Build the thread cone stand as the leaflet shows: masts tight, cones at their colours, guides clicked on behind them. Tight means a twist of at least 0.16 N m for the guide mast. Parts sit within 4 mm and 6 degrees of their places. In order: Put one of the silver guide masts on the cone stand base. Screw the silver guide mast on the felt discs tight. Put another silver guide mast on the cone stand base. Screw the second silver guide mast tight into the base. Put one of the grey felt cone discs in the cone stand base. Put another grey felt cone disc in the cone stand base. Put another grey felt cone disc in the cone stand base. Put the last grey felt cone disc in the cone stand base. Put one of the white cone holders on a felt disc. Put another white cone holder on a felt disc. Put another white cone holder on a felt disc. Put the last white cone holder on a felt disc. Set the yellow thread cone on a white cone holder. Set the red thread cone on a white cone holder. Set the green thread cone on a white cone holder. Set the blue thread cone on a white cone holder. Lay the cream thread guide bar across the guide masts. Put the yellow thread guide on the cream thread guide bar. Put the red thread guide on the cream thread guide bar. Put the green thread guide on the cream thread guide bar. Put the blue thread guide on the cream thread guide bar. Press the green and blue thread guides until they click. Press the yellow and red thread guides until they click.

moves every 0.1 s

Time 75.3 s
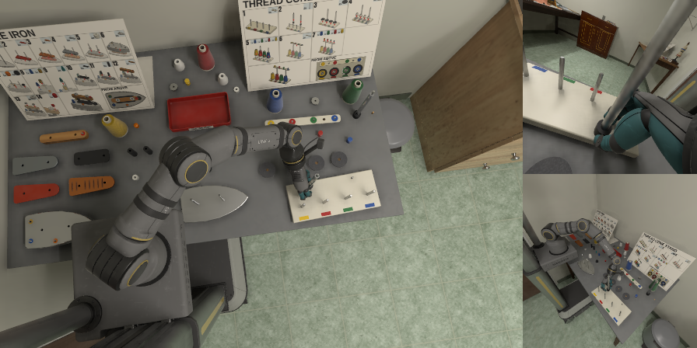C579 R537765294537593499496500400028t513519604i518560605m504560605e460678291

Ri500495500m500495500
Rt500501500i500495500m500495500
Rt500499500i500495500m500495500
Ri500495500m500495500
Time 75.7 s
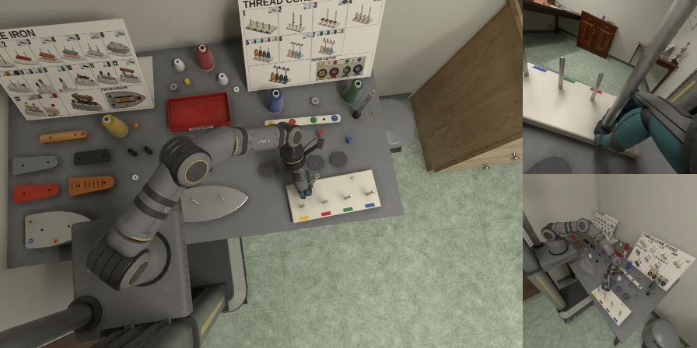C579 R537765294537593499496500400022t513520605i518555606m504554605e460678291

Ri500500499m500495500
R500500501t500507499i500496499m500499499
Rt502519495i499489496m500496497
Rt502525492i499484495m500494496
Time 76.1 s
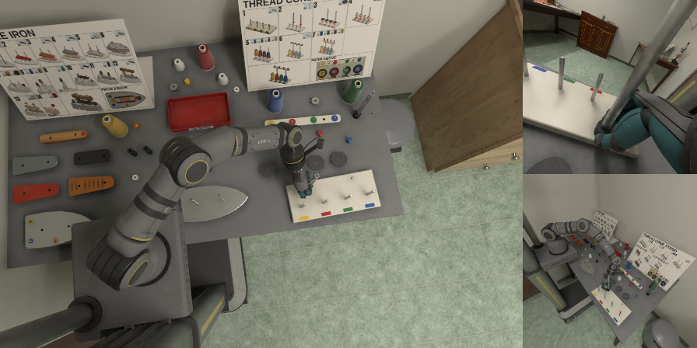C579 R537765294537593499496500400018t513522604i518553605m503552605e460679291

Rt502522493m500493497
Rt502522492i499484494m500492497
hold
Rt503523492i499483494m501492497
R499500501500504500500
R499500501500511500500
R500500501500517500500
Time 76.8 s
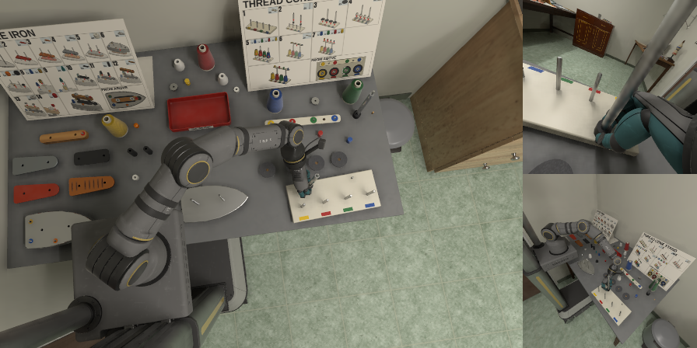C579 R537765294537593496490500400017t512522604i517553606m504552605e461680291

R500500502500521500500t504525491i500482493m500491496
R500500502500522500500
R500500502500522500500t504528489i499481492m500490496
R501500502500522500500t505530487i497479490m501489495
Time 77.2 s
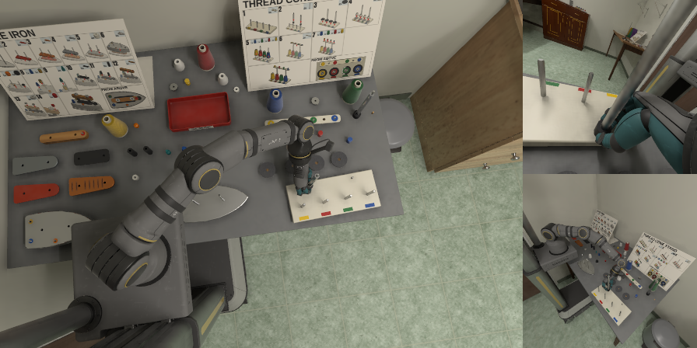C579 R537765294535593487467500406017t511523604i520552606m503552605e466688289

R501500502500523500500
R500500501500519500500
Rt507529488
hold
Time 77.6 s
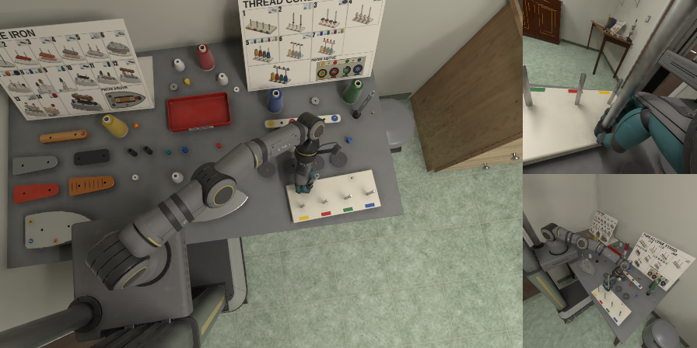C579 R537765294532593481450500413016t510523604i521552605m504552605e472702283

R499500499500502499500
hold
hold
Rt508530487
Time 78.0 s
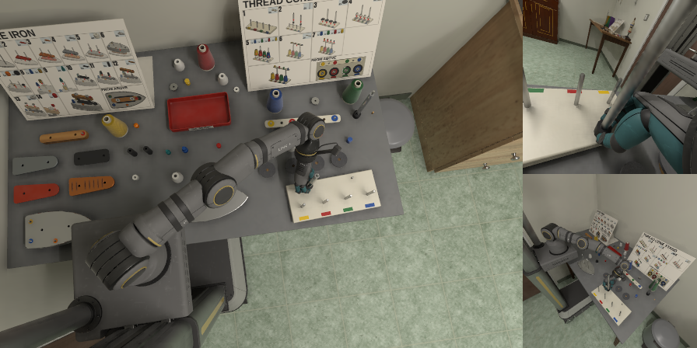C579 R537765294532593481448500414016t511523604i521552605m504552605e472702282

hold
Rt506523492i497484493m500491496
Rt502508498i498494498m500497499
Rt499500500i500501500m500501500
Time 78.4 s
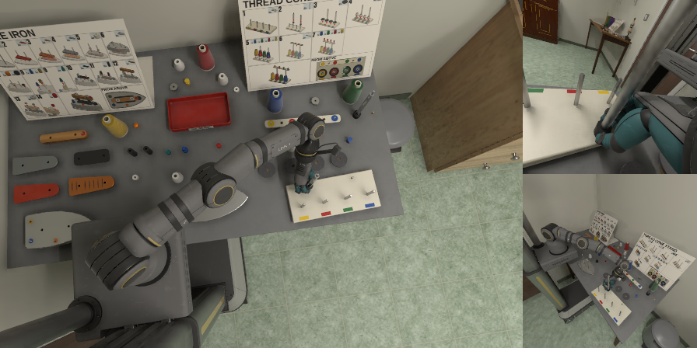C579 R537765294532593481448500414018t511522604i520552605m504552605e472702283

Rt499499500m500502500
R500500500t500499500i501502500m500503500
Rt500499500i500502500m500503500
Rt501496500i500507500m500506500
Rt502491500i499511500m500510500
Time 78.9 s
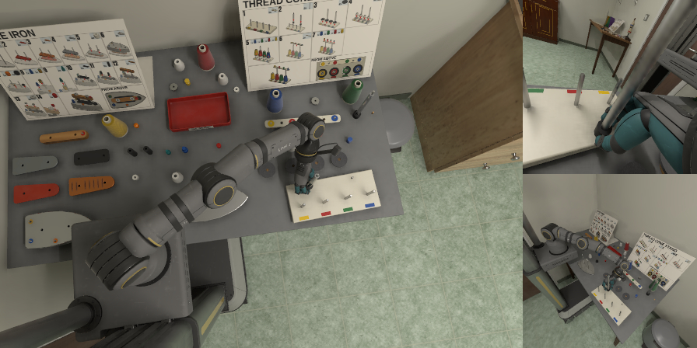C579 R537765294532593481448500414024t511519604i521556606m504556605e472702282

Rt502493500i498509500m500509500
Rt501497500
Ri498502500
hold
hold
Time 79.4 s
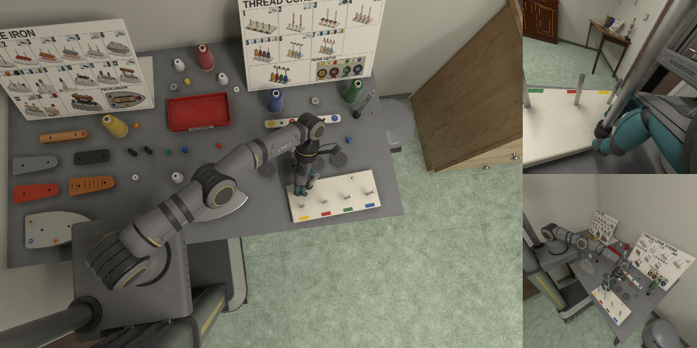C579 R537765294532593481448500414039t512513604i518565606m504565605e472702282

hold
R500499501500493500500
R500499500500486500500
R500499500500480500500
R499499499500478500500
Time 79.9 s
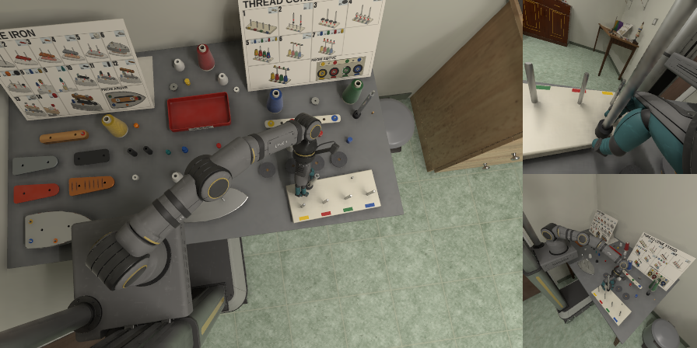C579 R538765294534593484458500409039t512513604i518565606m504565605e469694286

R499499499500477500500
R498499499500477500500
R498499499500477500500e484469507
R499499499500478500500
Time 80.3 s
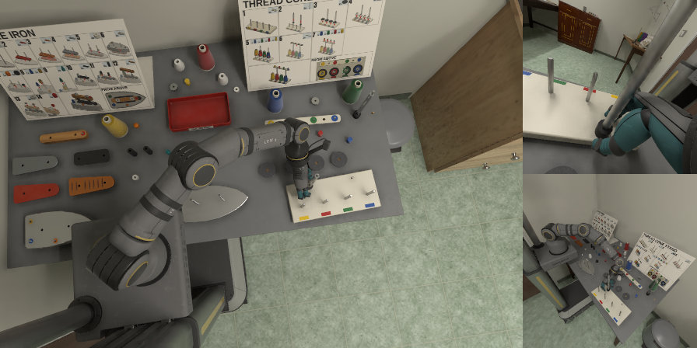C579 R537765294537593494483500402039t512513604i518565606m504565605e463683291

R499500500500484500500
hold
hold
Rt500503500i500497500m500497500
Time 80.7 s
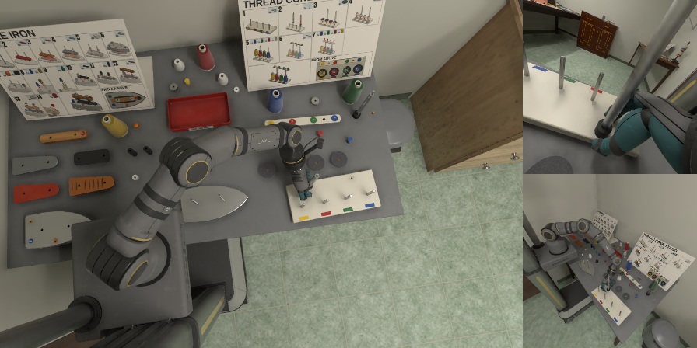C579 R537765294538593499497500400039t512513604i518565606m504565605e461679291

Rt500505500i500494500m500495500
Rt500505500
Rt500505500i500494500m500495500
Rt500504500i500494500m500495500
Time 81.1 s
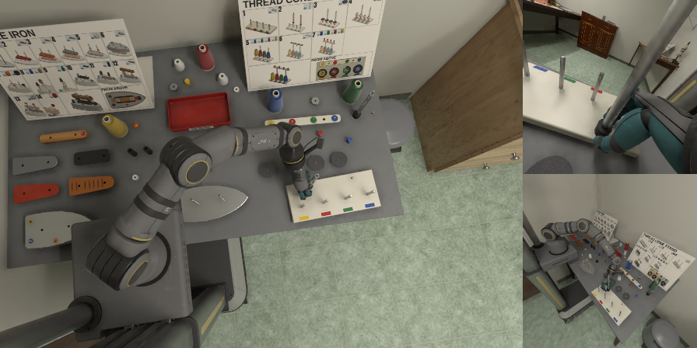C579 R537765294538593499497500400029t512518604i518559606m504560605e461679291

Rt500504500i500494500m500495500
Rt500504500i500494500m500495500
Rt500504500i500499500m500495500
Rt500499500m500495500
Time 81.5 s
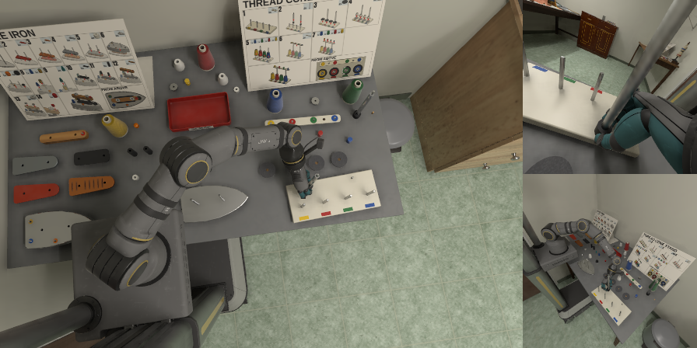C579 R537765294538593499496500400021t513521605i518555606m504554605e461679291

Rt500501500i500497499m500499500
Rt501513497i499488497m500497499
Rt503525492i499482494m500493497
Rt504532486i498477490m500490495
hold
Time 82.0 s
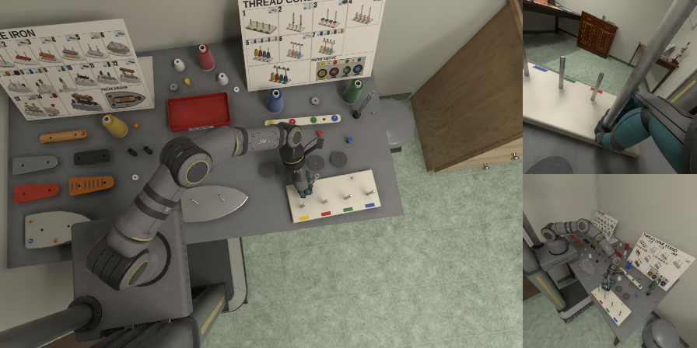C579 R537765294538593499496500400017t513523604i520553606m503553605e461679291

Rt503531486i497477490m500489495
R501499500500504500500t505530487i493478490
R500499500500511500500t507530487m501488495
R499500501500517500500
